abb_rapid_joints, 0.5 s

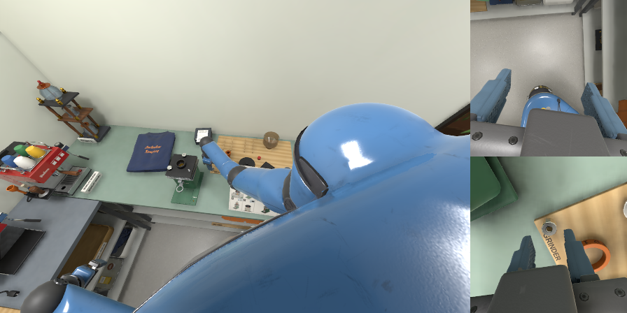R joints 4 30 49 0 -79 -37, 599 -254 871, 0 0 -100, 55 -84 0, 40. L joints 30 -11 129 0 -98 0, 376 387 1026, 29 18 -94, 50 -86 -1, 94. Torso joints 819. Base. Head -38 55. Camera 88 -44 1734, 45 -35 -82, -62 -79 0
T_ROB_R: MoveAbsJ [4.3,30.4,48.9,0.1,-79.5,-37.3], vmax, fine, tool0;
T_ROB_R: g_MoveTo 40.0;
T_ROB_L: MoveAbsJ [29.8,-11.0,128.8,-0.5,-97.8,0.1], vmax, fine, tool0;
T_ROB_L: g_MoveTo 94.0;
Set_torso [819.4];
Set_base [0.0,0.0,0.0];
Set_head [-38.0,55.0];

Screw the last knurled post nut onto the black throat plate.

T_ROB_R: MoveAbsJ [4.1,30.9,46.6,-0.1,-77.2,-37.6], vmax, fine, tool0;
Set_base [0.1,0.1,0.0];
